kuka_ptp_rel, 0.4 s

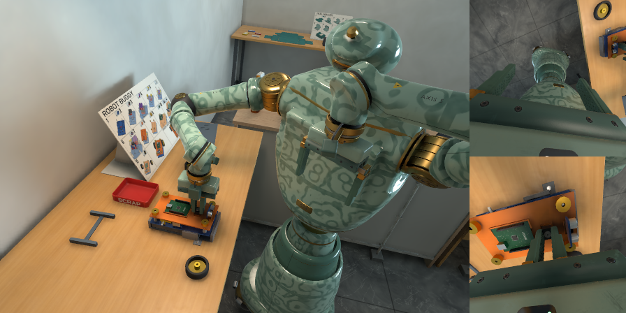R joints 74 50 -75 120 -145 115 -3, 417 -210 83, 0 0 -100, -54 84 0, 14. L joints 143 33 -98 121 162 -104 117, 334 102 349, 0 0 -100, 0 -100 0, 110. Torso joints 293. Base. Camera 817 278 728, -61 -55 -57, -71 70 9

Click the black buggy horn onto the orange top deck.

R: PTP_REL {A1 -0.33, A2 0.18, A3 0.10, A4 -0.05, A5 -0.04, A6 -0.48, A7 -0.05}
R: GRIP(28.7)
L: PTP_REL {A1 -0.13, A2 -0.08, A3 -0.05, A4 -0.12, A5 -0.10, A6 0.01, A7 -0.06}
